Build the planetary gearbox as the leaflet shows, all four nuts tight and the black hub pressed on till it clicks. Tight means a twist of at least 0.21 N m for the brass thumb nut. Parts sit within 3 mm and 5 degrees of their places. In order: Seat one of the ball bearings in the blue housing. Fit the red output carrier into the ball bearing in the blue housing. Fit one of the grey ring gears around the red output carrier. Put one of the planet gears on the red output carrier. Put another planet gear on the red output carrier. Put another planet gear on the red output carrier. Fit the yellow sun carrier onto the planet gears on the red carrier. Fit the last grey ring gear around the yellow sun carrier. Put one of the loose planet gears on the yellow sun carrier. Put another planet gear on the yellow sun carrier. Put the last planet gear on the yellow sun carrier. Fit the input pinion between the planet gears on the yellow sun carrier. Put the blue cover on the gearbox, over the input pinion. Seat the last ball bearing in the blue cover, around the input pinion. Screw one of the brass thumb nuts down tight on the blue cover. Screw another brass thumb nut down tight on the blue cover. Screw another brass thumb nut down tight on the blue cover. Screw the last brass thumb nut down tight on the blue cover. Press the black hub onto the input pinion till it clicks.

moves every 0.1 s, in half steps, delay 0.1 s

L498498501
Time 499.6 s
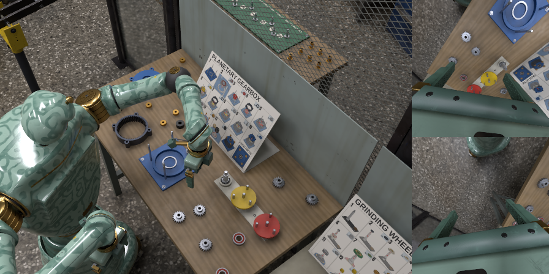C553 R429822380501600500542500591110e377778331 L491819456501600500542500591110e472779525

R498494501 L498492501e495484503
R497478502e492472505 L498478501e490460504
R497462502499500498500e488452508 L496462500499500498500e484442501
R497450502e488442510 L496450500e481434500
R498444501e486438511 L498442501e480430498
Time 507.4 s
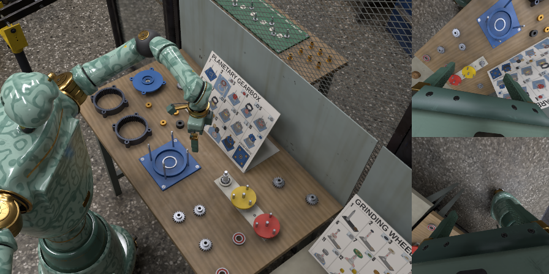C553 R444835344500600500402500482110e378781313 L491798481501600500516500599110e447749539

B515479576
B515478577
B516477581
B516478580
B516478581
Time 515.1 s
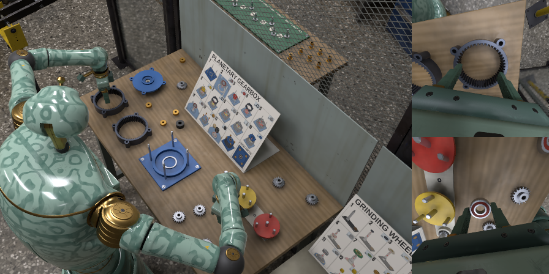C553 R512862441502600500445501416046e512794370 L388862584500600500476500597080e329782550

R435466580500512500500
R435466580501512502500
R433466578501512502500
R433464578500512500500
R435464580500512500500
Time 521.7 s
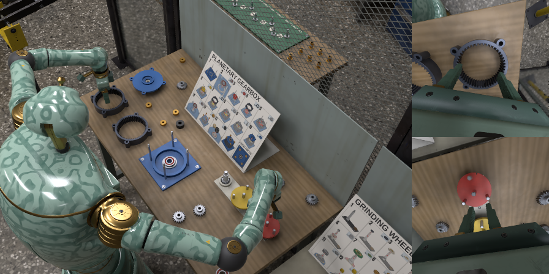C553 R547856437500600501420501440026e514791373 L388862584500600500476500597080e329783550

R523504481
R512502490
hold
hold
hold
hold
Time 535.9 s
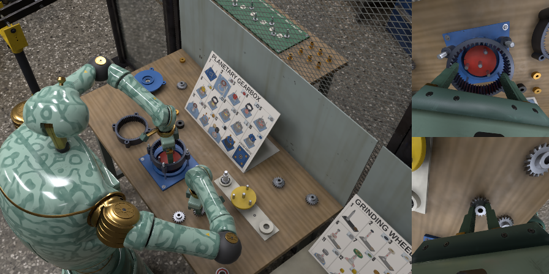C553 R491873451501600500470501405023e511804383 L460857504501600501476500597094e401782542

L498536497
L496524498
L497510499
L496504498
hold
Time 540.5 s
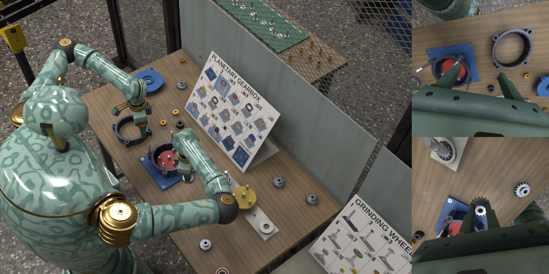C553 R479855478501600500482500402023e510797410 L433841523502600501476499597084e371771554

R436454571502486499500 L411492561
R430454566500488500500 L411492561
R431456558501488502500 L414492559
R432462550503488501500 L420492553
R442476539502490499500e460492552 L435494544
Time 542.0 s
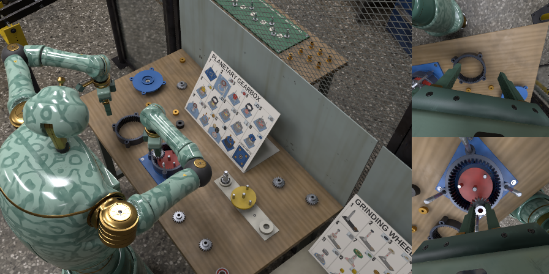C553 R451855503501600501499501400023e490797442 L399838547501600501476499597084e326774549

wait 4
R501506502499498498500
R501512502
R501514502
R500514500
R499512498
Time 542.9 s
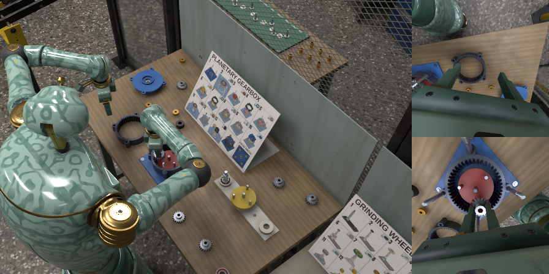C553 R451857503501600500500500400023e489799442 L399838547501600501476499597084e327774549

R497512499
R497520499
R499526498
R499522498
R500516500
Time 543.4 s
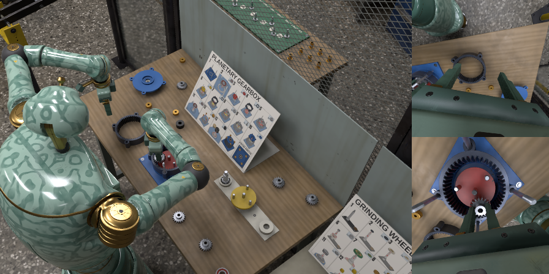C553 R451863503501600500500500400023e488802442 L399838547501600501476499597084e327774549

R499508498
R499502498
hold
hold
R500502500500500500515
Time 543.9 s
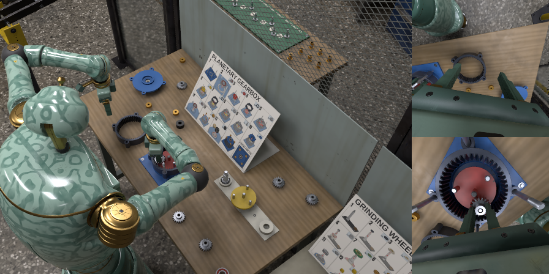C553 R451865503501600501500501400023e488804441 L399838547501600501476499597084e327774549

R500502500500500500506
hold
hold
R499492498
R499480498
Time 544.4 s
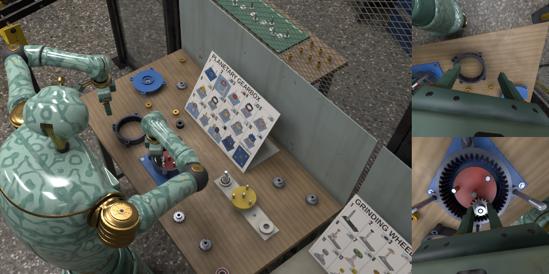C553 R451865503501600500500500400029e487804441 L399838547501600501476499597084e327774549

R502464496500502500500
R504446491
R505434485500502500509
R509428477
R516434461498504501500
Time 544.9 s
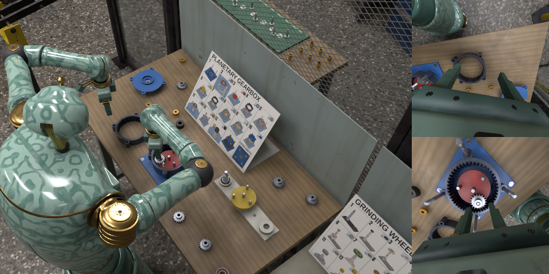C553 R452852501502600501499501400038e491796441 L399838547501600501476499597084e327774549

R522448441498508501500
R529464422498510501500e550472444 L499498498
R535484406498512501500e553488426
R535506399500514500500e551502416
R535526399497512499500e544514413
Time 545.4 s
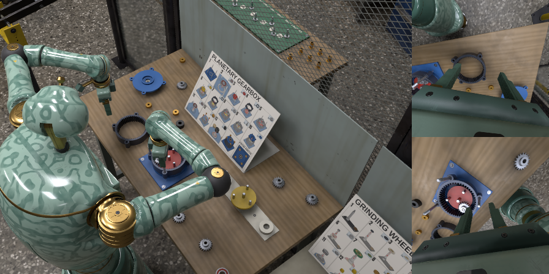C553 R459842482501600502490502401038e504787428 L399837547501600501476499597084e326774549

R535542402497512499500
R532554409498512501500
R529560415498510501500
R528560421498510501500
R526552429499510498500
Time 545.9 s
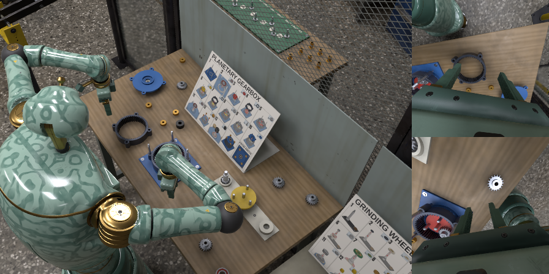C553 R468855457501600501479501402038e513795402 L399837547501600501476499597084e326774549

R522542441499506498500
R514530455500504500500
R508520471500504500500
R503510486
hold
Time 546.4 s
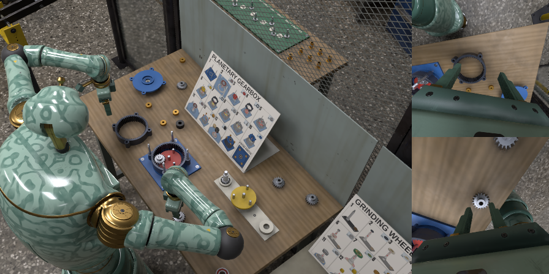C553 R472865444501600501474502403038e513800385 L399837547501600501476499597084e326774549

R500500500
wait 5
R502500499
hold
R500500500
hold
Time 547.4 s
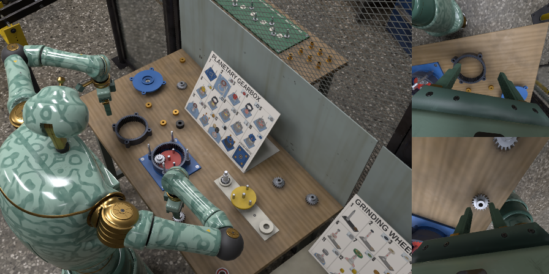C553 R473865444501600501474501403038e513800384 L399837547501600501476499597084e326774549

hold
R497508499
R497518499
R497528499
R497534499
R497528499
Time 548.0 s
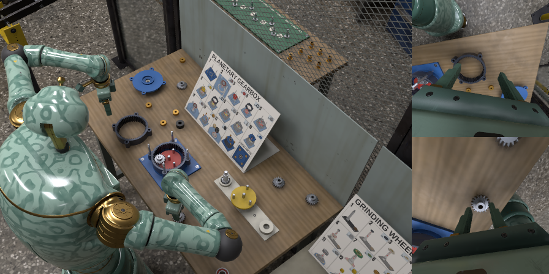C553 R472870444501600501474501403038e512803384 L399837547501600501476499597084e326774549

R499518498500500500500
hold
hold
hold
R500500500500500500474
hold
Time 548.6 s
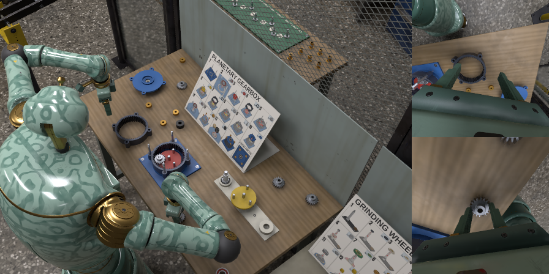C553 R472873444501600501474501403038e511805384 L399837547501600501476499597084e326774549

hold
hold
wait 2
R500488500
R499476503
R504470514500504500500
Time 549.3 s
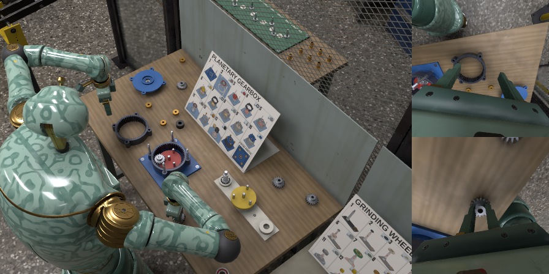C553 R472873444501600501474501403023e511805384 L399838547501600501476499597084e326774549

R509472525500508500500
R512474537500510500500
R512474549500514500500
R512470568500520500500
R512466585500526500500
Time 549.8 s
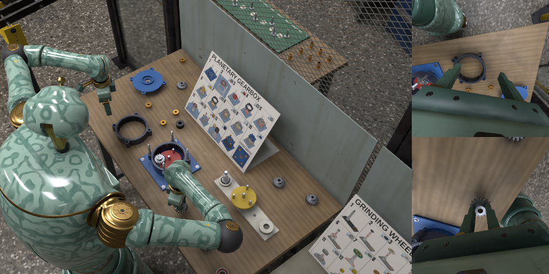C553 R475865453501600501466501406023e512801392 L399837547501600501476499597084e326774549

R505462597502530499500
R495460600502530499500
R482464599502528499500
R473472591502528499500e468488584
R470482576503524501500
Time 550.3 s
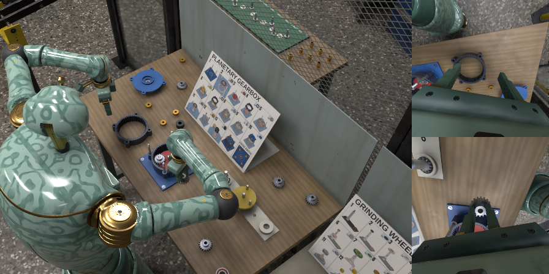C553 R475856479501600500442501418023e509794416 L399837547501600501476499597084e326774549

R472490560503520501500
R473496548502516499500
R474500541502512499500
R481504526500508500500
R492508510500504500500
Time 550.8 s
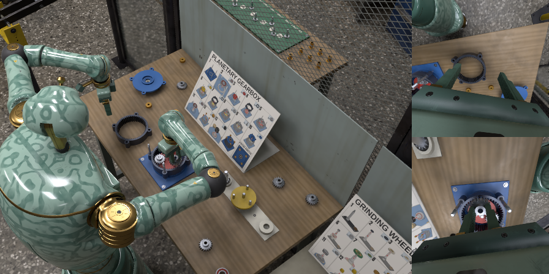C553 R467853496501600501428501431023e500793432 L399838547501600501476499597084e326774549

hold
R499500498
hold
hold
hold
hold
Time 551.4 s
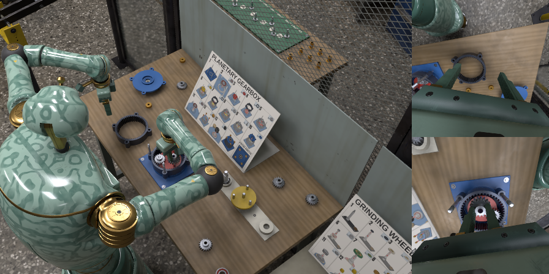C553 R466855497501600501427501432023e499794433 L399837547501600501476499597084e326774549

hold
R499508498
R499516498500502500500
R499516498
R499512498
R499512498
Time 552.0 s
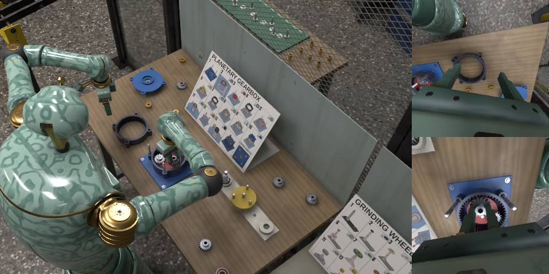C553 R466858497501600500426501433023e499795433 L399838547501600501476499597084e326774549

R499514498
R499520498
R499524498
R499522498
R499518498
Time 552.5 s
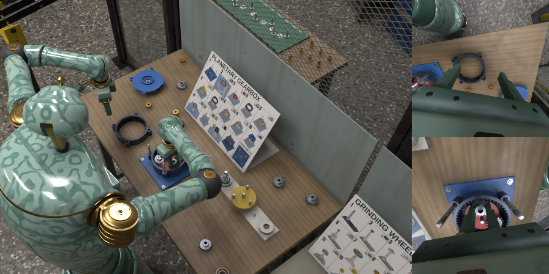C553 R466864497501600500426501433023e498799433 L399838547501600501476499597084e326774549

hold
R499502498
L500500500
hold
R499504498500500500514
R499504498500500500506
